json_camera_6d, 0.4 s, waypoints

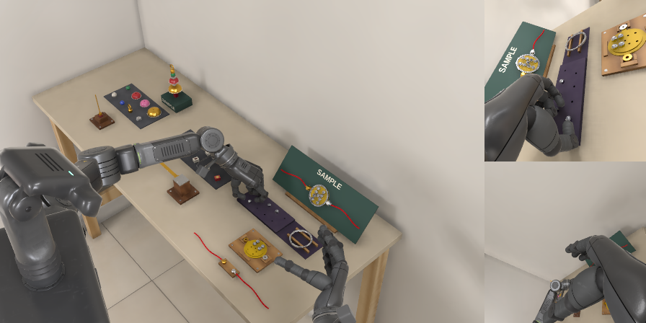R 117 164 1115, -63 -62 46, 77 -42 49, 96, tips 15 -12 123, 21 106 124, 4 106 125, -13 107 122, -28 104 102. L 24 112 1659, 12 75 65, -92 -16 35, 14, tips 17 -26 106, 17 -68 108, 6 -43 74, -10 -40 66, -21 -39 59. Camera 1228, -4 -73 -68
{"right": {"position": [0.117, 0.164, 1.115], "rotation": [0.109, -0.659, -0.744, 0.766, -0.421, 0.485], "gripper": 0.096, "thumb": [0.015, -0.012, 0.123], "index": [0.021, 0.106, 0.124], "middle": [0.004, 0.106, 0.125], "ring": [-0.013, 0.107, 0.122], "little": [-0.028, 0.104, 0.102]}, "left": {"position": [0.024, 0.112, 1.659], "rotation": [-0.366, 0.638, -0.677, -0.923, -0.158, 0.350], "gripper": 0.014, "thumb": [0.017, -0.026, 0.106], "index": [0.017, -0.068, 0.108], "middle": [0.006, -0.043, 0.074], "ring": [-0.010, -0.040, 0.066], "little": [-0.021, -0.039, 0.059]}}

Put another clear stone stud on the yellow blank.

{"right": {"position": [0.117, 0.164, 1.114], "rotation": [0.110, -0.657, -0.746, 0.767, -0.421, 0.484], "gripper": 0.096, "thumb": [0.015, -0.012, 0.123], "index": [0.021, 0.106, 0.124], "middle": [0.004, 0.106, 0.125], "ring": [-0.013, 0.107, 0.122], "little": [-0.028, 0.104, 0.102]}, "left": {"position": [0.024, 0.115, 1.665], "rotation": [-0.368, 0.638, -0.676, -0.923, -0.160, 0.351], "gripper": 0.015, "thumb": [0.017, -0.026, 0.106], "index": [0.017, -0.068, 0.108], "middle": [0.006, -0.043, 0.074], "ring": [-0.010, -0.041, 0.066], "little": [-0.021, -0.039, 0.059]}}
